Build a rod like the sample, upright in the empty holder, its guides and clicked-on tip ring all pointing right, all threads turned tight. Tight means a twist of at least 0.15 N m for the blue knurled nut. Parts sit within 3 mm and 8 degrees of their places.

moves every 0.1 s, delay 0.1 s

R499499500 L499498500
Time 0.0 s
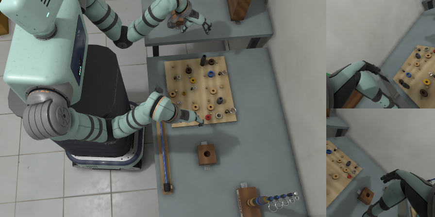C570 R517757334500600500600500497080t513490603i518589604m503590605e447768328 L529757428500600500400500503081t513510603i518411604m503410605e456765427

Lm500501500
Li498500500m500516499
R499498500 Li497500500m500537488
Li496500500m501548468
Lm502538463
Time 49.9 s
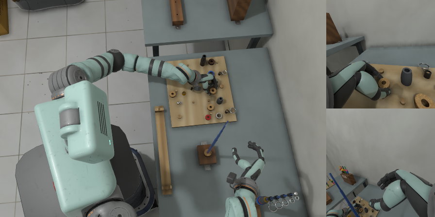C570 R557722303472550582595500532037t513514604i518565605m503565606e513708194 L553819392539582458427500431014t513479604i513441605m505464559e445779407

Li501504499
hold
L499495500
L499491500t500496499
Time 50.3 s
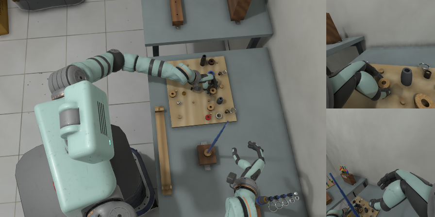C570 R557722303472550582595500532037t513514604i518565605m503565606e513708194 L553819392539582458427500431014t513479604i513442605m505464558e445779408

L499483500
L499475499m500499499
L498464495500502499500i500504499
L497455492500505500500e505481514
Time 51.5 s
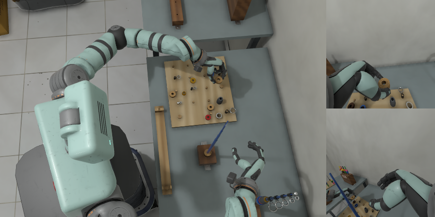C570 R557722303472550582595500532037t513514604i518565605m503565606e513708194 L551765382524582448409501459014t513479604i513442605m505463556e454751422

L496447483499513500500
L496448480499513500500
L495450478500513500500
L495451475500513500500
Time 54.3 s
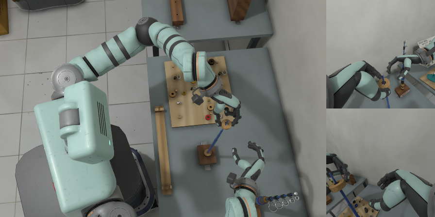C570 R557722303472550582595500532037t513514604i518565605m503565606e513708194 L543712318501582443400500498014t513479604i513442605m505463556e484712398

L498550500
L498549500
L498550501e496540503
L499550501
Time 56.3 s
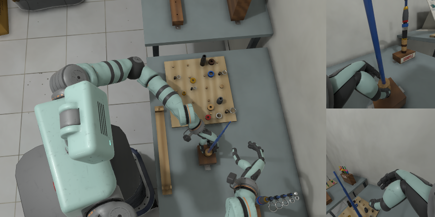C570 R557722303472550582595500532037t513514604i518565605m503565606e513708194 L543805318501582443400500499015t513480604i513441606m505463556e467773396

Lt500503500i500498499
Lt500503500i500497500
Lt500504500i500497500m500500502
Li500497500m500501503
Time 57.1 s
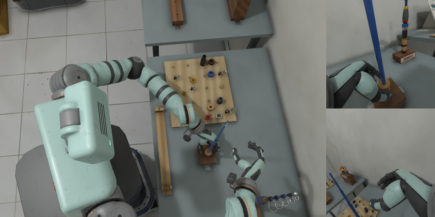C570 R557722303472550582595500532037t513514604i518565605m503565606e513708194 L543805318501582443400500498023t512486604i513436605m505464561e467773396

hold
hold
L499496512
L499494526
L500493540500499500500
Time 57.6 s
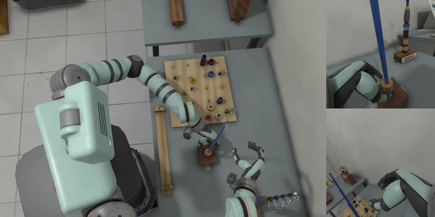C570 R557722303472550582595500532037t513514604i518565605m503565606e513708194 L543804324501582443400500498023t512486604i513436605m505464562e465772400

L501493551501497501500
L503493554503492502500
L503495554505488502500
L503495553506486503500
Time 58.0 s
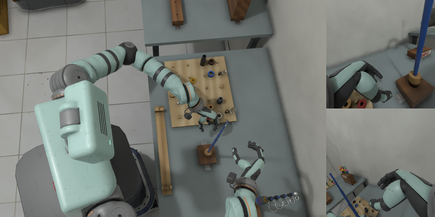C570 R557722303472550582595500532037t513514604i518565605m503565606e513708194 L544802347505584446401498487023t512486604i513436605m505464562e458766411

L503495554507485504500
L504495554507484503500
L504495554507484503500
L504495553507485503500
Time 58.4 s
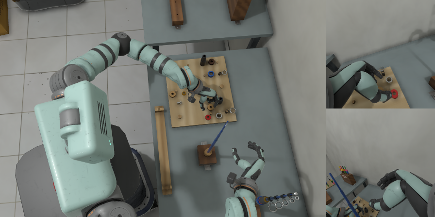C570 R557722303472550582595500532037t513514604i518565605m503565606e513708194 L546801371512589457407495464023t512486604i513436605m505464562e453760418

L504495553507485503500
L504495553506485504500
L504495553506485504500
L503496553507484503500
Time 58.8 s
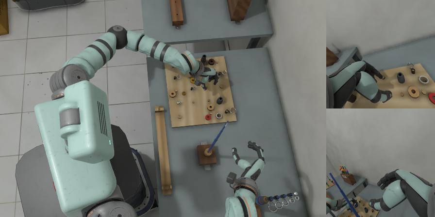C570 R557722303472550582595500532037t513514604i518565605m503565606e513708194 L548799395515594468418494444023t512486604i513436605m505464562e451755421

L503496553507484503500e503488503
L504495553507485503500
L504497552507485503500
L505505547507484503500
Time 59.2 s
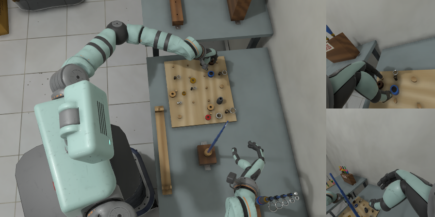C570 R557722303472550582595500532037t513514604i518565605m503565606e513708194 L549798419516597481433497425023t512486604i513436605m505464562e452751422

L506514538507485503500
L505520522505490502500
L503522508503496501500
L501514501
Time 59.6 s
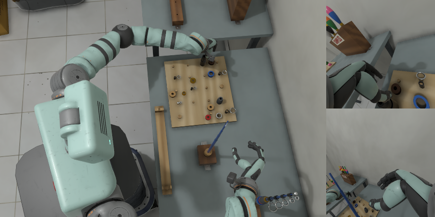C570 R557723303472550582595500532037t513514604i518565605m503565606e513708194 L552807431515598490446499416023t512486604i513436605m505464562e457754418

hold
hold
hold
L499499499
L499499499500499500500
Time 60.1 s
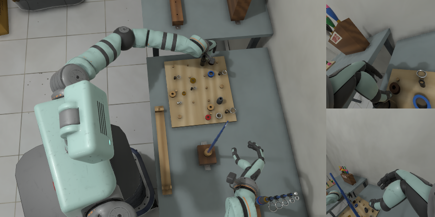C570 R557722303472550582595500532037t513514604i518565605m503565606e513708194 L552808431515598490446500416023t512486604i513436605m505464562e458754418

L499502499
L500508499
L501514498
L502516497
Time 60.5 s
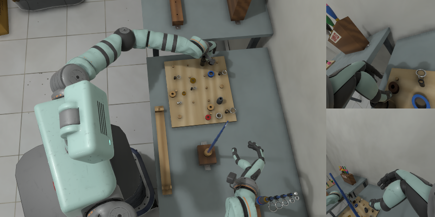C570 R557722303472550582595500532037t513514604i518565605m503565606e513708194 L552811430515598490446500416023t512486604i513436605m505464562e459756416

L502516497t500499500i500501500
L501515498t501494500i501505500m500500498
L500510498t500499500i500501500m500499500
L499503499t500495500i500504500m500500499
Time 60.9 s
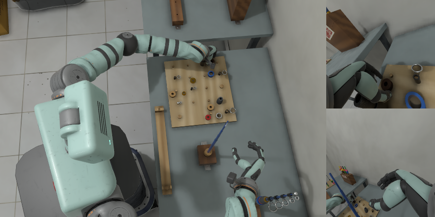C570 R557722303472550582595500532037t513514604i518565605m503565606e513708194 L553819429515598490446500416020t513483604i513438605m505464562e460759413

Lt500501500i500499500m500500501
hold
Lt500497500i500504500
Li500504500
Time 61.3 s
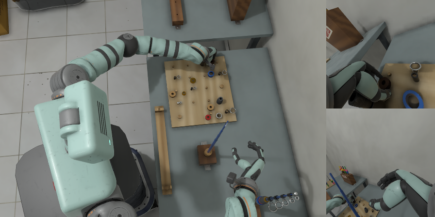C570 R557722303472550582595500532037t513514604i518565605m503565606e513708194 L553819429515598491446500416019t513483604i513438605m505464562e460759413

hold
Lt500496500i500504500
Lt500497500i500503500m500500499
Lm500500498
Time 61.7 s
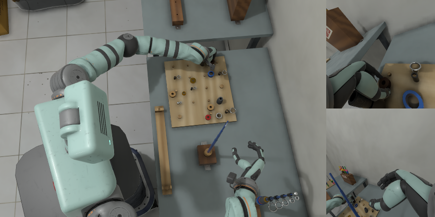C570 R557722303472550582595500532037t513514604i518565605m503565606e513708194 L553819429515598491446500416015t513480605i513441605m505464562e460759413

Lt500496499i500505499m500500497
hold
Lm500500498
Lt500495499m500500498
hold
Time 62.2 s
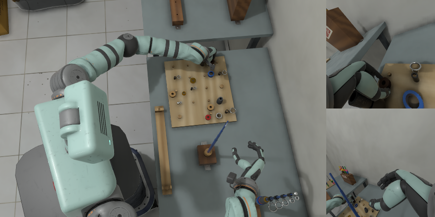C570 R557722303472550582595500532037t513514604i518565605m503565606e513708194 L553819429515598491446500416014t513480604i512442605m505464559e460759413

L499497500
L499493500
L499487499
L498479497
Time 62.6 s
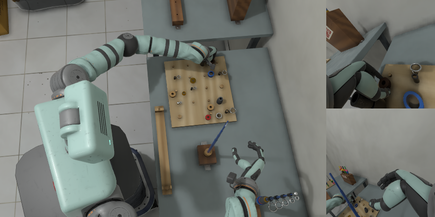C570 R557722303472550582595500532037t513514604i518565605m503565606e513708194 L553817429515598491446500416014t513480604i512442605m505464558e460758414

L497471490500502500500e497488509
L496464478499505499500e495486511
L495459470497508499500i501505499m500500499e493486511
L494457466496512499500i501506499e493485511
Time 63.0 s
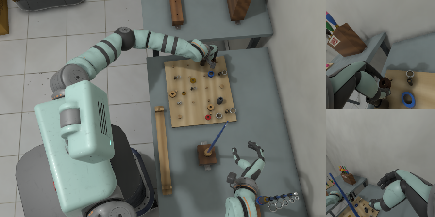C570 R557722303472550582595500532037t513514604i518565605m503565606e513708194 L552802421515598488441500419014t513480604i512442605m505464558e457753419

L494456465496515498500t500494499
L494455466495516498500m500499499
L494456466495516498500
L494456465495516498500
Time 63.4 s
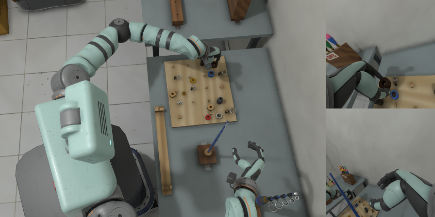C570 R557722303472550582595500532037t513514604i518565605m503565606e513708194 L550784405515597479424498435014t512479604i513442605m505463556e454746423

L494455465495515498500
L494456465495515498500
L495456465495516498500
L495456465495516498500
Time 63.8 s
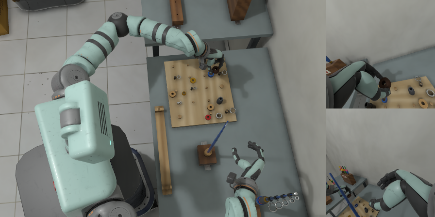C570 R557722303472550582595500532037t513514604i518565605m503565606e513708194 L548765390512595470411497454014t512479604i513442605m505463556e456739424

L495456464495516498500
L495456464495516498500
L494456465495516498500
L494457465495515498500
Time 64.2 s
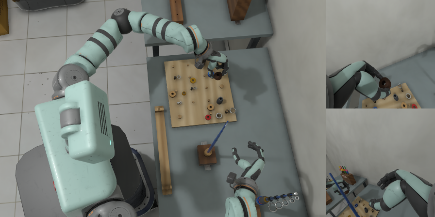C570 R557722303472550582595500532037t513514604i518565605m503565606e513708194 L547746374507592461403497477014t512479604i513442605m505463556e461732422

L495457465495515498500
L495457465496514498500
L495457465497510498500
L495457464498505499500
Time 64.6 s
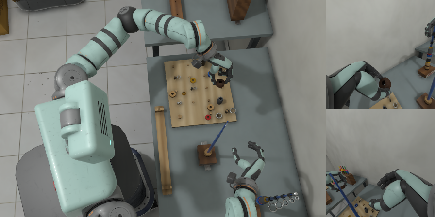C570 R557722303472550582595500532037t513514604i518565605m503565606e513708194 L545728358501590456400500496014t512479604i513442605m505463556e469723417

L494457464499502499500
L494457464
L494458464
L494458464499500500500
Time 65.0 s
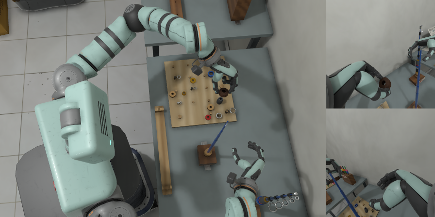C570 R557722303472550582595500532037t513514604i518565605m503565606e513708194 L543709342501589455400500498014t512479604i513442605m505463556e476709408

L495462462
L496468458
L498480460
L499493468
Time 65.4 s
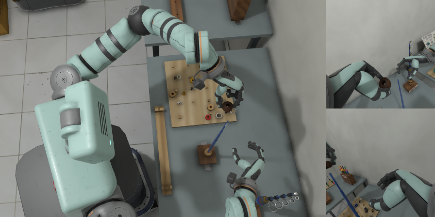C570 R557722303472550582595500532037t513514604i518565605m503565606e513708194 L543697324500589455400500498014t512479604i513442605m505463556e481696395

L499500480
L499500493
hold
hold
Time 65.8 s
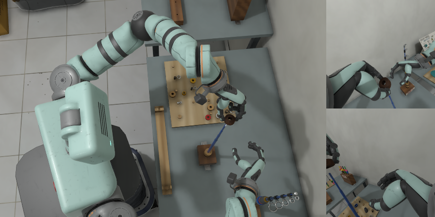C570 R557722303472550582595500532037t513514604i518565605m503565606e514708194 L543697318501589454400500498014t512479604i513442605m505463556e483696392

hold
hold
L498505502e502508502
L498514504e503516506
L498524503
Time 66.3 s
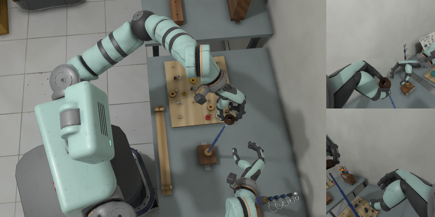C570 R557722303472550582595500532037t513514604i518565605m503565606e513708194 L543699319501589454400500498014t512479604i513442605m505463556e483699393

L499534502
L499542501
L498548500
L498550500
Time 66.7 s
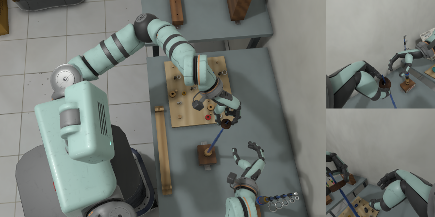C570 R557722303472550582595500532037t513514604i518565605m503565606e513708194 L543716319501589454400500498014t512479604i513442605m505463556e484710398

L498550500
L498551501
L499551501
L499551501e498540502
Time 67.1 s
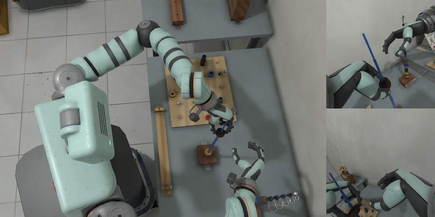C570 R557722303472550582595500532037t513514604i518565605m503565606e513708194 L543739319501589454400500498014t512479604i513442605m505463556e483725401

L499551500
L498551500t500497500i500503500
L498550501i500501500
L498551501t501499500
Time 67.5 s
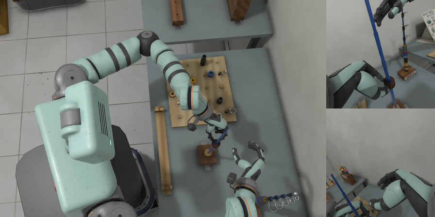C570 R557722303472550582595500532037t513514604i518565605m503565606e513708194 L543762319501589454400500498007t512474604i513447605m505463556e481742401

L499551500t501498500i500502500
L499551499t501499500m500501501
L499551499i500501500
L499546500t500504501i499496501m500502504
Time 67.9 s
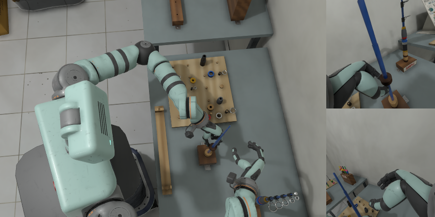C570 R557722303472550582595500532037t513514604i518565605m503565606e513708194 L543785319501589454400500499005t513473604i513448605m505463556e476757399

L498539501
L499526501i500497500m500501503
L499515501t500502500i500498500m500500502
Lt500507500i500493500
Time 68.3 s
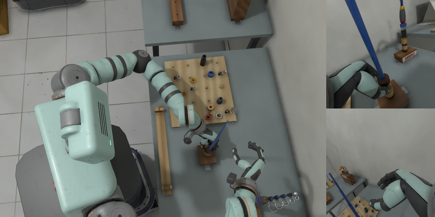C570 R557722303472550582595500532037t513514604i518565605m503565606e513708194 L543800319501589454400500499009t512477605i513444606m505465560e473764398

L499500501t500509500i500491500m500499501
Lm500499501
hold
L499498500m500499501
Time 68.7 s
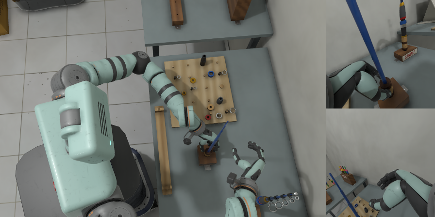C570 R557722303472550582595500532037t513514604i518565605m503565606e513708194 L543802319501589454400500498022t512485605i513436605m505464561e473765397

hold
hold
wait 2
L499496511t500501500i500499500
L499494523
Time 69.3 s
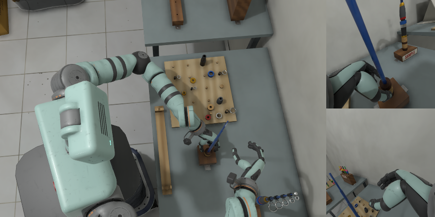C570 R557722303472550582595500532037t513514604i518565605m503565606e513708194 L543802321501589454400500498024t512486605i513435605m505463562e472765399

L498494536500498500500
L497495544499495500500
L497497543498489499500
L497499539498485499500
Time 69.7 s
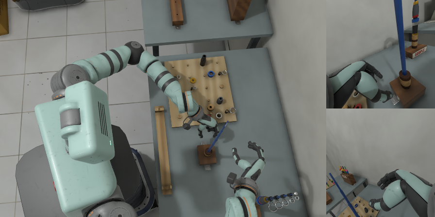C570 R557722303472550582595500532037t513514604i518565605m503565606e513708194 L543800338506588453401501489025t512487605i513435605m505463562e464763409

L497500537498483499500
L497500537498483499500
L497500537498483499500e480502511
L497500536497483498500e481502510
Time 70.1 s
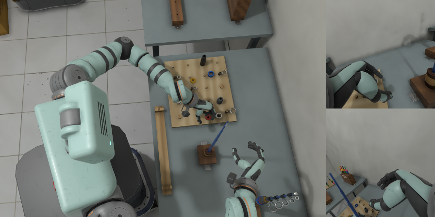C570 R557722303472550582595500532037t513514604i518565605m503565606e513708194 L542800354519586453407501464025t512487605i513435605m505463562e454764415

L496500536497483498500
L496501536498483499500
L498501533498483499500
L500504528498482499500
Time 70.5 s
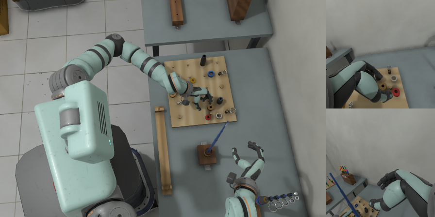C570 R557722303472550582595500532037t513514604i518565605m503565606e513708194 L541801370532584456419501442025t512487605i513435605m505463562e446767418

L502509521498482499500
L503514513498484498500
L505517505498488499500
L506517499499493500500
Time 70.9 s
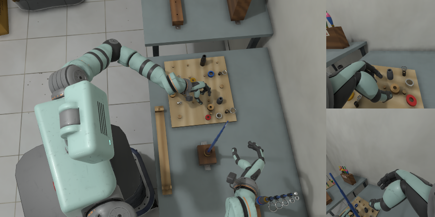C570 R557722303472550582595500532037t513514604i518565605m503565606e514708194 L543807377543582462435500424025t512487605i513435605m505463562e444773413

L504510498500497499500
hold
L499499499
Le503497501
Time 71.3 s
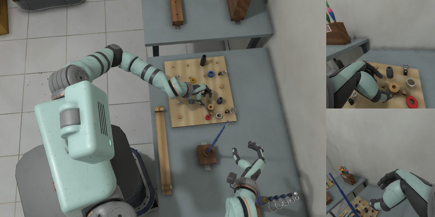C570 R557722303472550582595500532037t513514604i518565605m503565606e513708194 L544810376545582463437500423025t512487605i513435605m505463562e445776411

hold
hold
L502503498
L505509496
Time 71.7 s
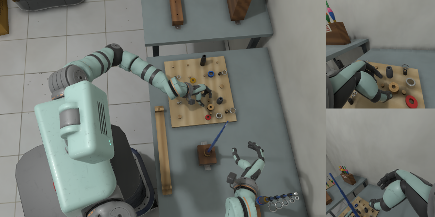C570 R557722303472550582595500532037t513514604i518565605m503565606e513708194 L545811376545582463437500423025t512487605i513435605m505463562e445775411

L507513494
L507514493t501497500i500503500
L506513494t500496500
L505510495500499500500t501493499i501506499m500500497
